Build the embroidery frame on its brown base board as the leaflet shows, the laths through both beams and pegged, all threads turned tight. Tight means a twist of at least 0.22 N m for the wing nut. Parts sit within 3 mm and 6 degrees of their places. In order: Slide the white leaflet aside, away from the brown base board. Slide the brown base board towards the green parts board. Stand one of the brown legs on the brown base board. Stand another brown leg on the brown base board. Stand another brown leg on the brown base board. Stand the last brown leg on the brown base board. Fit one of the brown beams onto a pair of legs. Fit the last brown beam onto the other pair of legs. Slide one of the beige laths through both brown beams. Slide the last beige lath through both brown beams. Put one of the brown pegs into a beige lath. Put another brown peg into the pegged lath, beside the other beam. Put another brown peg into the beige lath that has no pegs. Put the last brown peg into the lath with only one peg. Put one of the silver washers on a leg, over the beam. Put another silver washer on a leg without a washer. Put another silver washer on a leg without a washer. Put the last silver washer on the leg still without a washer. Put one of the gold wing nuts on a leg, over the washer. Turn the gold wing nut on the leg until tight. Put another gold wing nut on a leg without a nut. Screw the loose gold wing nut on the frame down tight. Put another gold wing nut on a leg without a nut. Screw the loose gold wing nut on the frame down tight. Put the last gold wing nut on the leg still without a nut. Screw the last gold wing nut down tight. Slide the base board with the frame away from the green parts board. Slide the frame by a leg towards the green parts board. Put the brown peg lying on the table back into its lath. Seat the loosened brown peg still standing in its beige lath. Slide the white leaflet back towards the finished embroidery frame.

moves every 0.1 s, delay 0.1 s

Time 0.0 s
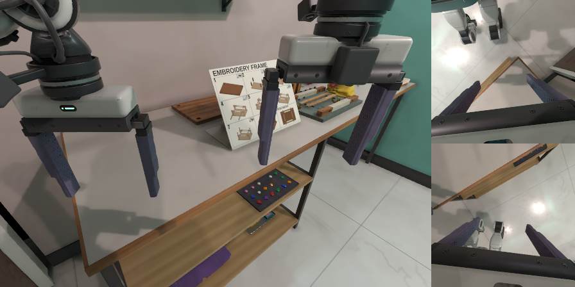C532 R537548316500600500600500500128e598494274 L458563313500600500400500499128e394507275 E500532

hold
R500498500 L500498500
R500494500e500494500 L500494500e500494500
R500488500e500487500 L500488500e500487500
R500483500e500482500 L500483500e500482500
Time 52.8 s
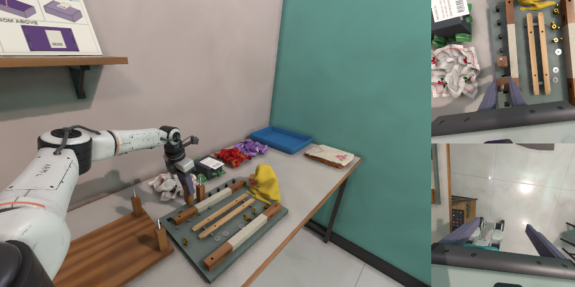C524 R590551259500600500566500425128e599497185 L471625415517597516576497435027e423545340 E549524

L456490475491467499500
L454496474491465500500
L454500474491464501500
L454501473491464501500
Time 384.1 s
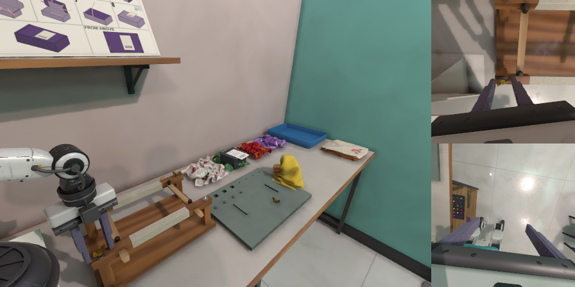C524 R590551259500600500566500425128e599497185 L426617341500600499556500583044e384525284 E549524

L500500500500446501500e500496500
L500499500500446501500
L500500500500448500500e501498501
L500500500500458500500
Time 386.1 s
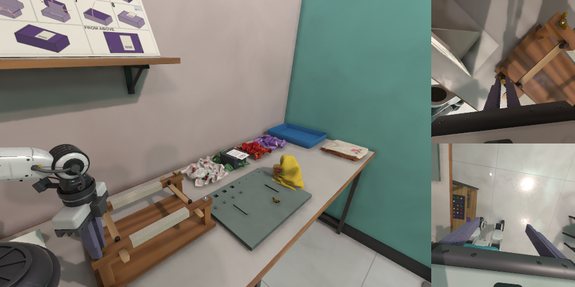C524 R590551259500600500566500425128e599497185 L426617341500600500507500600013e384524284 E549524

L500500500500554500500
L500500500500554500500
L500500500500555500500e500504501
L500500500500555500500
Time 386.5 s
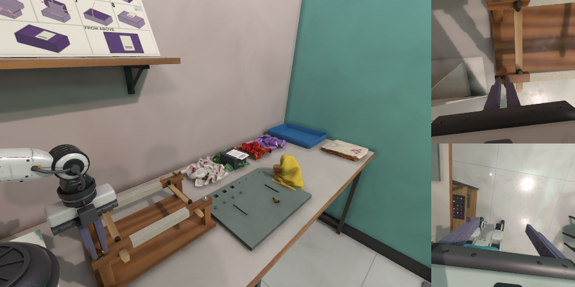C524 R590552259500600500566500425128e599497185 L426617341500600500585500553013e383526284 E549524

L500500500500554500500e499504499
L500500500500554500500
L500500501500555500500e499503500
L500500501500555500500
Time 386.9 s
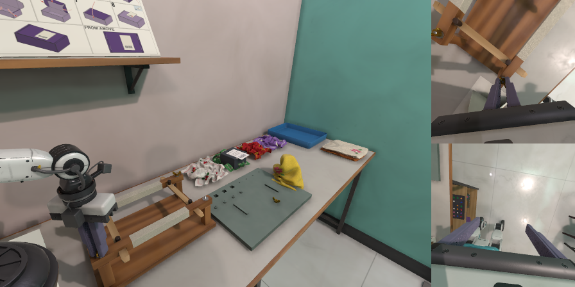C524 R590551259500600500566500425128e599497185 L426617341500600500596500473013e383527284 E549524

L500500501500554500500e499503500
L500500500500554500500
L500500500500555500500e499503499
L500500500500555500500
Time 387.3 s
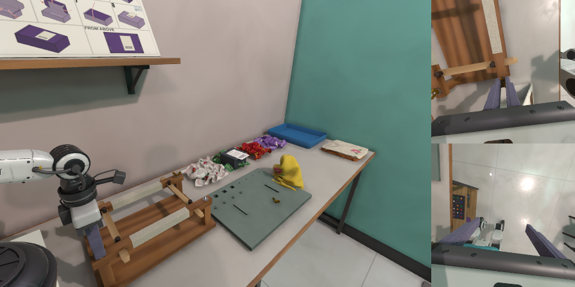C524 R590552259500600500566500425128e599497185 L426618341500600499553500415013e383528284 E549524

L500500500500554500500e498503497
L500500500500554500500
L500500501500555500500
L500500501500555499500e499503499
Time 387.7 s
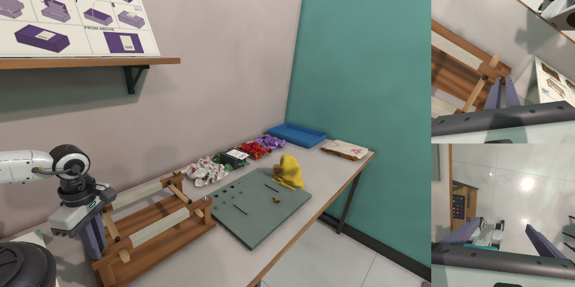C524 R590551259500600500566500425128e599497185 L426617341500600499463499407013e383529284 E549524

L500500500500554499500
L500500500500554500500e499503499
L500500500500555500500
L500500500500555500500e500503500
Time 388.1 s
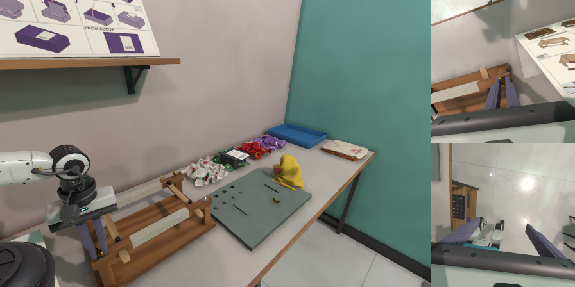C524 R590552259500600500566500425128e599497185 L426618341500600499406500465013e382530283 E549524

L500500500500554500500
L500500500500549500500
L500500500500538500500e499502499
L500500500500524500500
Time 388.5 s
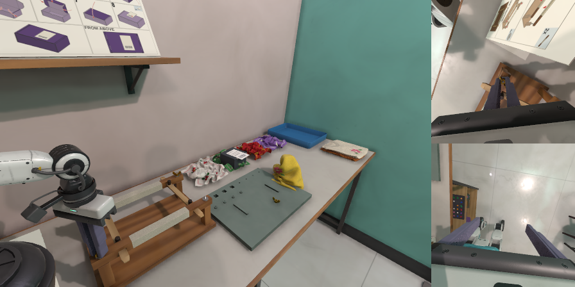C524 R590551259500600500566500425128e599497185 L426618341500600500407500536013e382531283 E549524

L500500500500511500500
hold
hold
L500500500500500500531
hold
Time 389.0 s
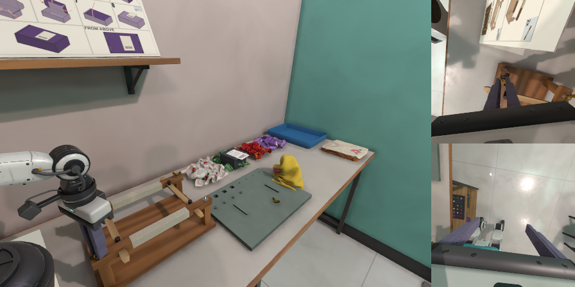C524 R590552259500600500566500425128e599497185 L426618341500600500410500544013e382531283 E549524

hold
hold
L500500500500499500500
L500500500500483500500
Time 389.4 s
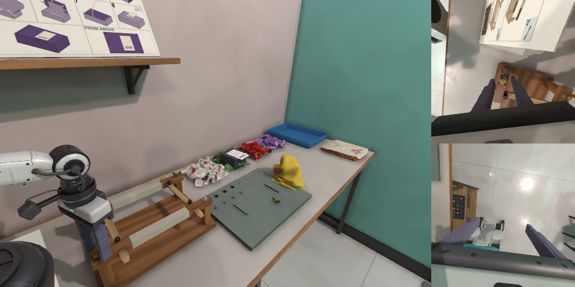C524 R590552259500600500566500425128e599497185 L426618341500600500410500544044e382531283 E549524

L500500500500462500500e500500500
L500500500500451500500
L500500500500447500500e500499500
L500500500500446500500
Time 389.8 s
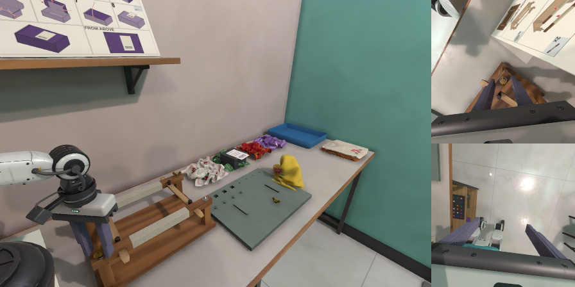C524 R590552259500600500566500425128e599497185 L426618341500600499401500488044e382531283 E549524

L500500500500446500500e501499501
L500500500500445500500
L500500501501445500500e500499499
L500500500501446500500
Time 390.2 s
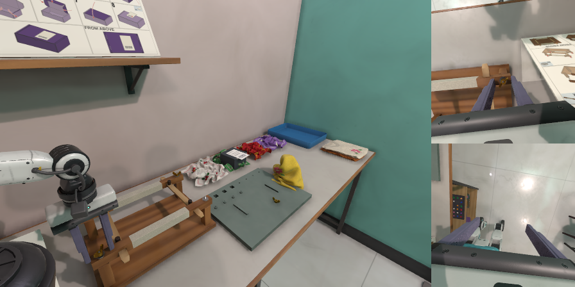C524 R590552259500600500566500425128e599497185 L426618341500600499435499424044e382530283 E549524

L500500500500446500500e500499500
L500500500500446500500
L500500500500446500500e500500500
L500500499500445500500
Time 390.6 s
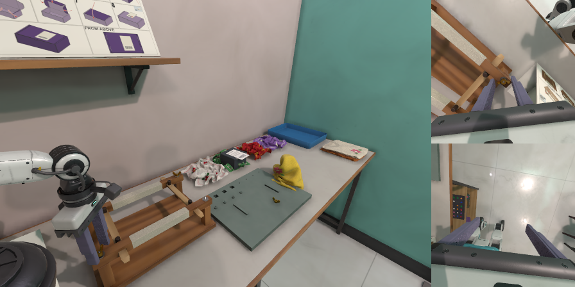C524 R590552259500600500566500425128e599497185 L426618341500600500522500402044e383529283 E549524

L500500500500445500500
L500500500500446500500e501498501
L500500500500446500500
L500500500500446500500e500499500
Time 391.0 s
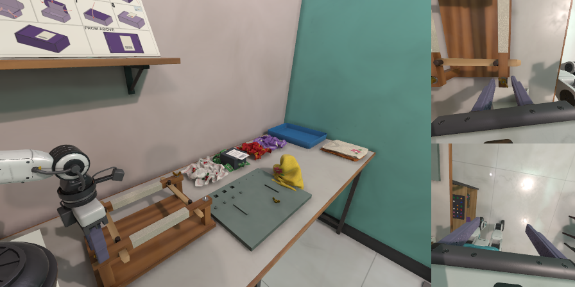C524 R590552259500600500566500425128e599497185 L426618341500600500582500442044e383528284 E549524

L500500500500446500500
L500500500500446500500e500498499
L500500500500445501500
L500500500500445501500e501499502
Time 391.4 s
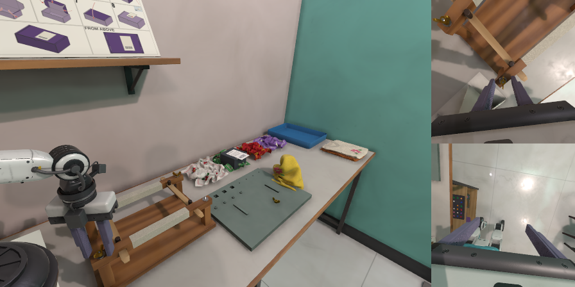C524 R590552259500600500566500425128e599497185 L426618341500600500598500522044e383527284 E549524

L500500500500446500500
L500500500501446500500
L500500500500446500500e500497499
L500500500500446500500
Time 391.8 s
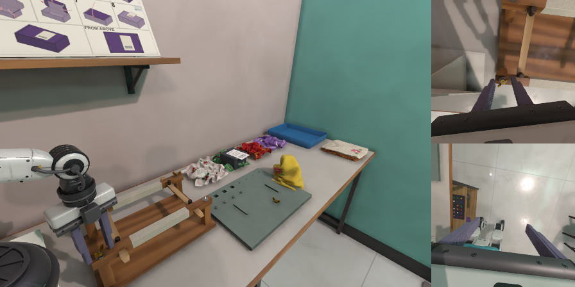C524 R590551259500600500566500425128e599497185 L426618341500600500540500592044e384525284 E549524

L500500500500446500500e501499501
L500500500500447500500
L500500500500450500500
L500500500500467500500
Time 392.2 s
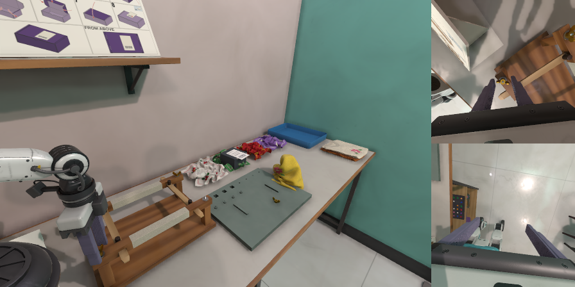C524 R590551259500600500566500425128e599497185 L426618341500600500469500595044e384524284 E549524

L500500500500487500500
L500500500e499504500
L500500500499500500460
L500500500500501500460
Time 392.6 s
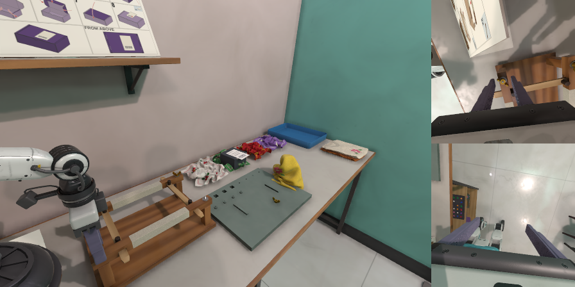C524 R590551259500600500566500425128e599497185 L426618341500600500442500582044e384524284 E549524

L500500500500501500460
hold
L500500500500500500461
hold
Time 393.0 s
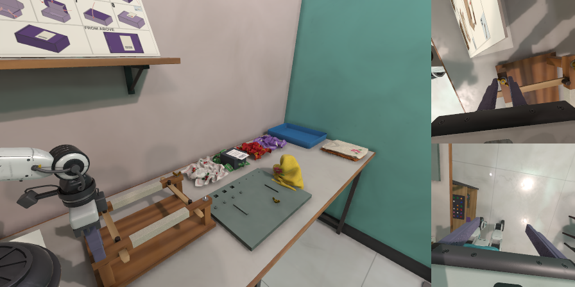C524 R590552259500600500566500425128e599497185 L426617341500600500443500582018e384524284 E549524

L500500500500501500500
L500501500500517500500
L500501500500537500500
L500501500500549500500e499504500
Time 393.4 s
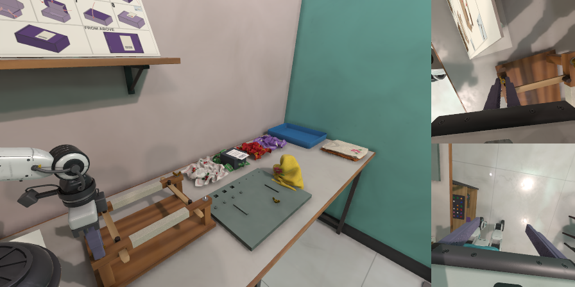C524 R590552259500600500566500425128e599497186 L426618341500600500459500591013e384524284 E549524

L500501500500553500500
L500501500500555500500e498504498
L500501500500555500500
L500501501500554500500e499504500
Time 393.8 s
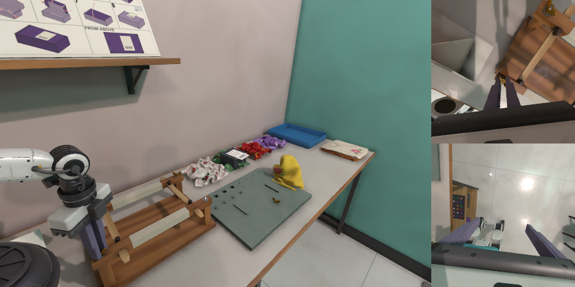C524 R590552259500600500566500425128e599497185 L426618341500600500528500596013e384525284 E549524

L500501501500554500500
L500501501500555500500e499504500
L500501501500555500500
L500501501500554500500e498503498
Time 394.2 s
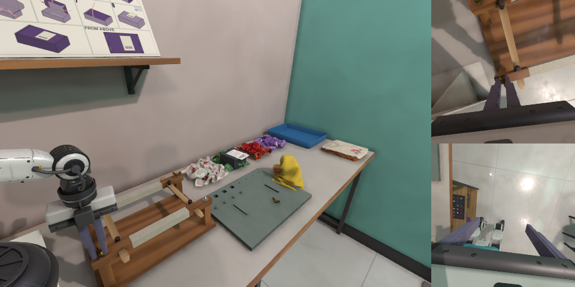C524 R590552259500600500566500425128e599497186 L426618341500600500590500543013e383527284 E549524

L500501501500554499500
L500501501500555499500e499503499
L500501501500555500500
L500501500501555500500e500503499
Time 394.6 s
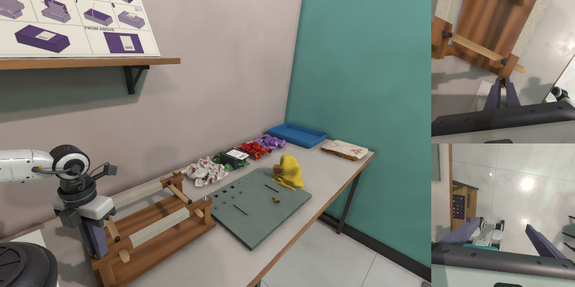C524 R590552259500600500566500425128e599497185 L426618341500600499588500453013e383528284 E549524

L500501500500554500500
L500501501500554500500e498504498
L500501501500555499500
L500501500500555499500
